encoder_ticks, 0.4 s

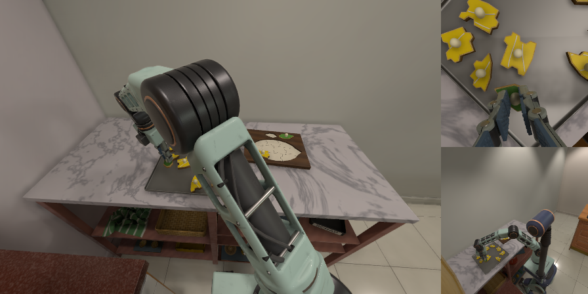R joints -52 37 -8 78 -6 63 80, 468 393 96, 16 -9 -98, -53 -85 -1, 16. Torso joints 300. Base. Camera 3 140 583, 74 5 -67, 6 -100 0
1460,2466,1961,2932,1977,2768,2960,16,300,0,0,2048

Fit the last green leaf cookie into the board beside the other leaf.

1599,2411,1980,3016,1977,2702,2716,14,300,0,0,2048
